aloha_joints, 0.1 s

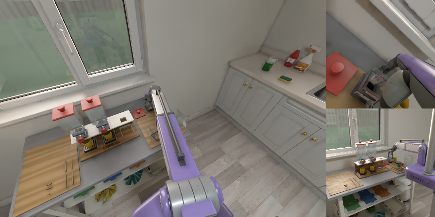R joints 23 83 202 14 -48 -24, 785 -263 103, 0 0 -100, 99 -10 0, 75, tips 15 2 122, 23 92 122, 6 93 123, -8 31 78, -18 32 70. Torso joints 692. Base. Camera 23 123 874, 58 -41 -71, -58 -82 0
[0.406, 1.443, 0.202, 0.249, -0.836, -0.413, 0.81, 0.015, 0.002, 0.122, 0.023, 0.092, 0.122, 0.006, 0.093, 0.123, -0.008, 0.031, 0.078, -0.018, 0.032, 0.070, 0.692, 0.000, 0.000, 0.000]

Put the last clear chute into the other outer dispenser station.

[0.406, 1.442, 0.202, 0.249, -0.835, -0.413, 0.77, 0.015, 0.005, 0.122, 0.023, 0.089, 0.123, 0.006, 0.090, 0.123, -0.008, 0.031, 0.078, -0.018, 0.033, 0.070, 0.692, 0.000, 0.000, 0.000]
